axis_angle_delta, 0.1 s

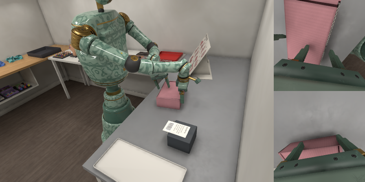R 573 -57 72, 3 11 -99, -2 -99 -11, 110. L 422 10 82, 29 1 -96, -96 1 -29, 68. Base. Camera 691 -937 671, -39 76 -52, 92 38 -13

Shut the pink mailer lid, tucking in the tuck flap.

right position: 0.3 0.0 1.3; rotation: -0.55 -0.80 0.23 2.2; gripper: 10.7
left position: -0.5 1.5 2.6; rotation: -0.27 0.20 0.94 6.5; gripper: 6.5
base: 0.0 0.0 0.0
